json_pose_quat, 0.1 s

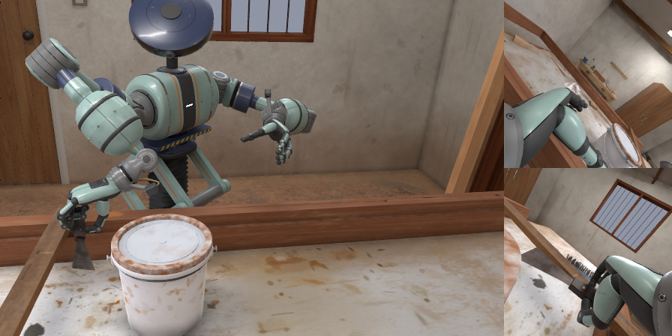R 321 -608 148, -18 -35 -92, -42 -82 39, 12, tips 18 27 108, 18 63 109, 6 44 63, -10 43 56. L 504 -142 261, -9 -98 -18, -99 8 7, 96, tips 15 12 123, 21 -106 124, 4 -107 125, -13 -107 122. Camera 1117 -1126 719, -50 76 -41, 83 56 4
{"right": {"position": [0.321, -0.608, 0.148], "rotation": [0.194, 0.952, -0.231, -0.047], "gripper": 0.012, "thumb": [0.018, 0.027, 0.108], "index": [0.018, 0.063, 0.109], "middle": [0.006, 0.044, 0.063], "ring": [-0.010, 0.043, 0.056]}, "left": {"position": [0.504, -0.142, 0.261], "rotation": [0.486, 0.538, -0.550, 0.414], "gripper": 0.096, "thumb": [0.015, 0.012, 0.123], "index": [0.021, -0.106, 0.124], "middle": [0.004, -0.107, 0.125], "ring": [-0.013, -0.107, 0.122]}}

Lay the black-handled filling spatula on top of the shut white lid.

{"right": {"position": [0.340, -0.632, 0.174], "rotation": [0.154, 0.961, -0.228, -0.019], "gripper": 0.000, "thumb": [0.019, 0.049, 0.095], "index": [0.022, 0.042, 0.096], "middle": [0.006, 0.045, 0.063]}, "left": {"middle": [0.004, -0.106, 0.125]}}
